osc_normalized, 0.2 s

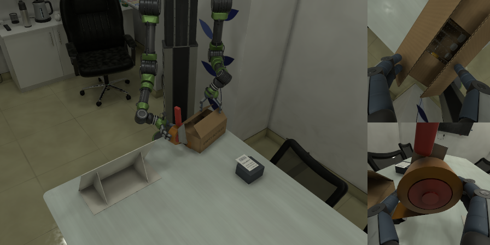R 625 -156 933, 79 60 -15, 61 -75 25, 98, tips 0 -57 145, 12 59 147, -12 59 147. L 425 107 933, 26 -5 -97, -33 -94 -4, 106, tips 0 62 146, 12 -61 146, -12 -62 146. Base. Camera 2000 -397 2131, -77 16 -62, 19 98 2

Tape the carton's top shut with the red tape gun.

[-0.008, 0.006, 0.003, 0.000, 0.000, 0.000, -0.32, 0.000, 0.000, 0.000, 0.000, 0.000, 0.000, 0.000, 0.000, 0.000, -0.001, -0.001, -0.107, 0.000, 0.000, 0.000, -0.67, 0.000, 0.000, 0.000, 0.000, 0.000, 0.000, 0.000, 0.000, 0.000, 0.000, 0.000, 0.000]
